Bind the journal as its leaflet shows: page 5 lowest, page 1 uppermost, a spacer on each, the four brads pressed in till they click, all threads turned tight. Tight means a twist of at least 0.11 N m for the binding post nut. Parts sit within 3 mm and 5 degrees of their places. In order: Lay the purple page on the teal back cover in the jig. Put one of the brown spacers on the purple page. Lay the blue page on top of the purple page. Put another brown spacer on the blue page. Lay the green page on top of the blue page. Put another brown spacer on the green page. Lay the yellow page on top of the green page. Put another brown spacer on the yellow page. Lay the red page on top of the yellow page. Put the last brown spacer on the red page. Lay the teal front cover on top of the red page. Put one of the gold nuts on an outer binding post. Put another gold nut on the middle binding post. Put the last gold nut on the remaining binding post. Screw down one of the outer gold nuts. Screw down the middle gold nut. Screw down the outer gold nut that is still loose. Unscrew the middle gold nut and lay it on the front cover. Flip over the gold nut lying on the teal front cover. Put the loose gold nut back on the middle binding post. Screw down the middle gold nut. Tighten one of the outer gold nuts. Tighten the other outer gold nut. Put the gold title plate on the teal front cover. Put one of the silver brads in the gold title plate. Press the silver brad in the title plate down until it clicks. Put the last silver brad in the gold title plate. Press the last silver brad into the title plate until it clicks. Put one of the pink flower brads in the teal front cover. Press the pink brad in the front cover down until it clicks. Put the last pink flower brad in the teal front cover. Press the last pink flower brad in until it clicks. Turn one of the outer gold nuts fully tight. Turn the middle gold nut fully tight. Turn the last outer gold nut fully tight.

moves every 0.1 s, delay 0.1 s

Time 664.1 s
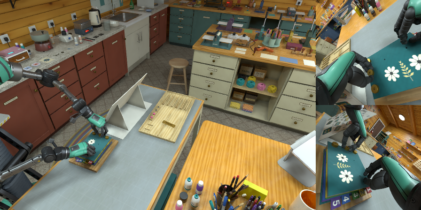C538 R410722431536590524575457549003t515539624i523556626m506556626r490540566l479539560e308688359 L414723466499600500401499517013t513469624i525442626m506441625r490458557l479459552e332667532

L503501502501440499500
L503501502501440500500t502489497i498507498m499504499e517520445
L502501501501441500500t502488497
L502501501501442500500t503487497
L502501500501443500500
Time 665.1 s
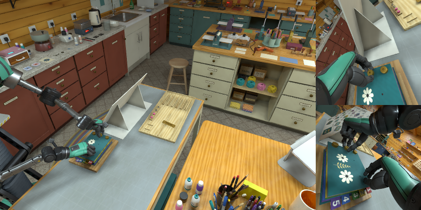C538 R410722431536590524575457549003t515538624i523556626m506556626r490540566l479539560e308688359 L415722467501600500490500401013t514469625i524443626m506441625r490457556l478459551e347674496

hold
hold
L502501501
L502501502500500501500
L503500501500498501500e505495501
L503500501500496500500e509489503
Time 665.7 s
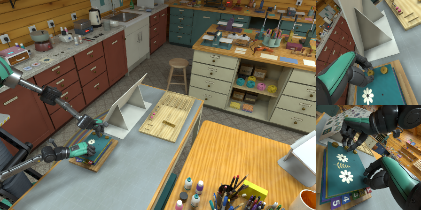C538 R410722431536590524575457549002t515539624i523556626m506556626r490540566l479539560e308688359 L415722467500600500490500400013t514470625i524443626m506442625r490457556l478459551e348673497

Rt498486502 L503499501500495500500e510487504
L503498501500495500500e508488502
L503498502500496500500e506492500
L502499501500497500500e504495500
L502501501t502488496i499504498m500504497e502498499
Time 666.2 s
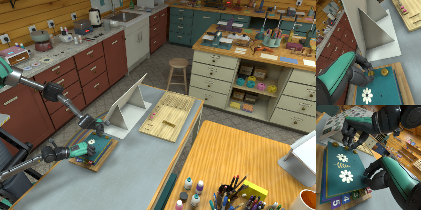C538 R410722431536590524575457549002t515539624i523556626m506556626r490540566l479539560e308688359 L416721467501600500498500400007t515466624i523447624m506443625r490457556l478459551e352668498

L502504501t501495498m500501499e500500498
Lt501494498m500502499
Lt501495499
Rt498486503 Lt501494498
L502504501500502501500t501495498i499500500m500501499r500500501
L502504500500506501500t500501500i500493501m501496500r500502503l500501501
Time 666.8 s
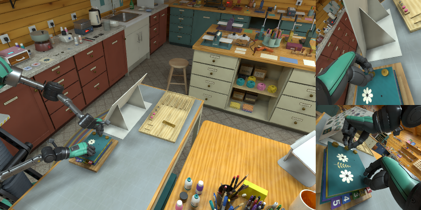C538 R410722431536590524575457549002t515539623i523556626m506556626r490540566l479539560e308688360 L415721467500600500499500400004t515464623i523448624m506443624r490457556l478459551e353667499

L502503499500507501500t500508501i501487502m501491501r500502506l501502506
L502503500t499511501i501485501m500490501l501502507
L502505500500504500500t499513502m500493501
L503507501500508500500t500507501r500500502l500500503
L503507500500521500500t500502500r500500502
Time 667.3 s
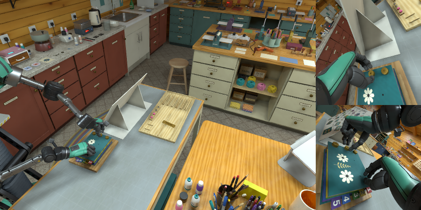C538 R410722431536590524575457549003t515539624i523556626m506556626r490540566l479539560e308688359 L415721467500600500491500400026t515473624i524433625m506433625r490459562l479461558e352667500

L503505501499540500500r500500502
Rt499486504 L503503501500553500500t500499500r500500502e488492548
L502502502500558500500
Rt499486503 L502502501500559501500r500500502
L502503500500559501500e484479546
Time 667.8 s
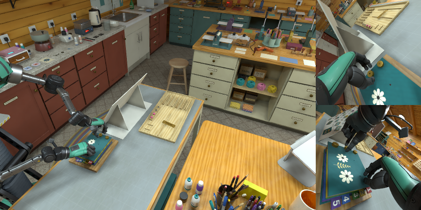C538 R410722431536590524575457549002t515539624i523556626m506556626r490540566l479539560e308688359 L415723467500600500438500421029t515475624i524432625m506432626r490459565l479461559e347664517

L503503500500559501500t500495500i500503501m500506500
L502502500500559501500
L502501501499557501500t500495500i500505500m500506500
L503501500499552501500t500501500i500507500m500506500e498473517
L503502501499546500500i500506500m500506500e507469509
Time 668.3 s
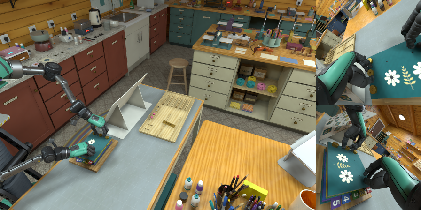C538 R410722431536590524575457549002t515539624i523556626m506556626r490540566l479539560e308688359 L414723466499600501402499520020t515471625i524435626m506438626r490459566l479461559e339654536

L505501501499529500500i500506500m500501500
L504503501499511500500i500507500
Rt498485503 L503504501499500501500t500496499i500503499m500503498
L503503501499495500500t500491498i499504498m500506498r500500498l500500499
Rt498485502 L503503502500483501500t500493499i499502498m500505499r500500497l500500497
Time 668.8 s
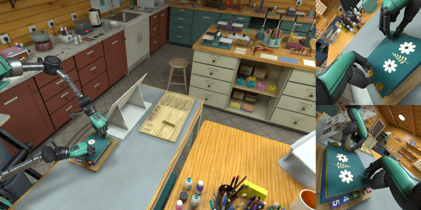C538 R410722431536590524575457549002t516539624i523556626m506556626r490540566l479539560e308688359 L415723466500600500419500559017t515473625i524442627m506441626r490459566l479461559e341646538

L503502502500468500500t501493499i499504499
L503502502499457500500t501492498i499505498m499505498r500500497l501499497e503512491
L504502501499449499500t501491497m499506497r500500497
L504502501499444499500t501489497i498506498l501499498
L503501500500441499500t501487497i498506498r500500497l500500498e519522463
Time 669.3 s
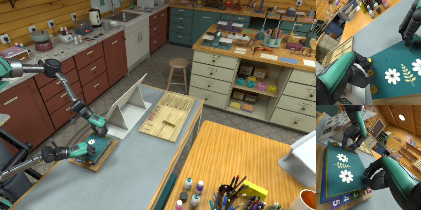C538 R410722431536590524575457549003t515539624i523556626m506556626r490540566l479539560e308688359 L415724467499600500400499508014t515471624i524442625m506443625r490459562l479460555e342651535

L503501500500441500500m500505498l500500498
L503502500500441500500r500500497l500500498
L503502500500441500500i499505498l500499498e518517447
L502503500500441501500r499499498
L502502500500448501500t502491498i500503499m500504498r500499499
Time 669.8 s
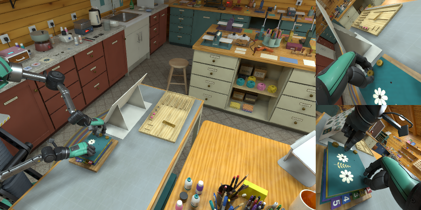C538 R410722431536590524575457549003t515539624i523556626m506556626r490540566l479539560e308688360 L415724467501600499440500420013t514471624i523443625m506443625r491459558l479459552e350661516

L502501499500470501500t500498500i500501500m500501500r500500501l500501501
L503500499500497501500t500501500i500499500m500499500
L504501500500527501500t500502500i499499500m500499500
L504502500500548501500t500502500i500498500m500499499e493489540
L502502500500558500500t500502500i500497500m500498499e489484549
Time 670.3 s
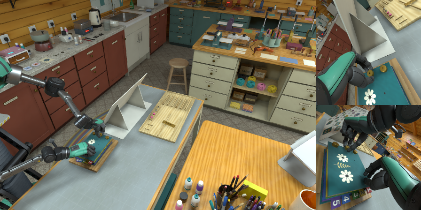C538 R410722431536590524575457549003t515538624i523556626m506556626r490540566l479539560e308688360 L416723467500600500469500405017t514473625i523442625m506441626r490459558l478460553e353663507

L502502500500559501500t501506500i500491500m500491500r500500502l501500502
L502502501500559501500t501504500m500491500l500500502
L502503501500559501500t501492500i500505500m500505500r500501507l500501507
Rt499486504 L501503500500559501500t501491500i500505500m500505500e484477536
L502503500500558501500t500492500i500505500m500505500
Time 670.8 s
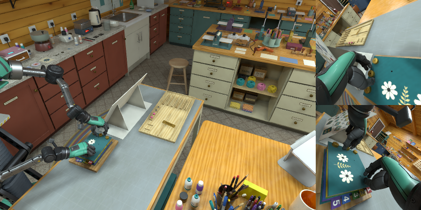C538 R410722431536590524575457549003t515538624i523556626m506556626r490540566l479539560e308688359 L415723467500600501403500475027t515476625i523435626m506434625r491460562l478460556e344655530

L502502500499554501500t500499500i500506500m500505500e494475519
L503502500499549501500t500500499i500501500e502472510
Rt499485502 L504501501499534500500t500497499i500502499m500501499e507475503
L504503501499516500500t500491498i499504498m500502498r500499499l501500499
L503503501499503501500t501486497i499506498m500503498r500500497l501500497
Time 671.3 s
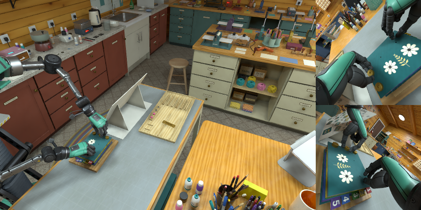C538 R410722431536590524575457549002t515539625i523556626m506556626r490540566l479539560e308688359 L414723466500600501417500556016t515471625i524440626m506441626r490460566l478461560e343643538

L503503501499498501500t501488497
L504503501499488501500t501488497r500500497l501500497
L504503501500473500500i499506498r500500497l501500497
L504502501500461500500t501487496i499507498m500505498
L504502501499452499500t502486496r499500497l500500498
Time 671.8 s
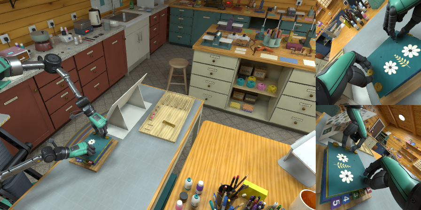C538 R410722431536590524575457549002t515539624i523556626m506556626r490540566l479539560e308688359 L414723466499600500414500550014t515469625i524440626m506441625r491460562l479461556e343643538

L505502501499446499500t503485496i498507498r499500497l500500498e513517477
L505502501500442499500l500500498e519517468
L504501501500441499500t506485496m499506497r500499498l500499498e522518459
L504502499500440499500t508485496m500503498e521520454
L504502499500440500500e520519449
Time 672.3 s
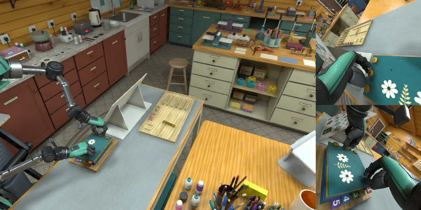C538 R410722431536590524575457549002t515539624i523556626m506556626r490540566l479539560e308688359 L415724467500600499409500458012t509469624i523442625m506443624r490460558l479460553e348652527

L504502498500440500500t512485496m500501500r500499499l500499499e517517446
L504502499500442501500e514514446
Rt499484503 L503502499500459501500t514485496r500499499l500499499
L502503500501480501500m500506498r500498499
Rt498484502 Lt506485496m500508497
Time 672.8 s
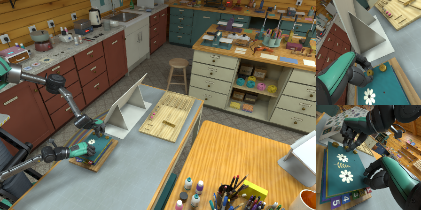C538 R410722431536590524575456549002t515539624i523556626m506556626r490540566l479539560e308688359 L415723467500600499480499402013t515469624i523442625m506440625r490459557l478459551e356659505

Lt499488497
Rt498485502
L502502501t498493498i500503499m499505498
L502501501500502500500t500498500i500501500m500501500
L502500501500511500500t501500500i500499500m500499500
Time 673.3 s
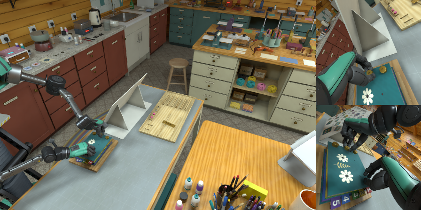C538 R410722431536590524575457549003t515538623i523556626m506556626r490540566l479539560e308688359 L416723467500600500485500401011t521467625i524443625m506440625r490457556l478459551e356660504

L502500501500531500500t500501499i500498500m500498500
L503501501500549501500t500501499i500497500m500498500
Rt498486504 L502502501500558501500t500502500i500497500m500497500e488483547
L502502501500559501500t497507500i500491500m500493500r500502502l500501501
L502502501500559500500t494508500r500501504l500501503
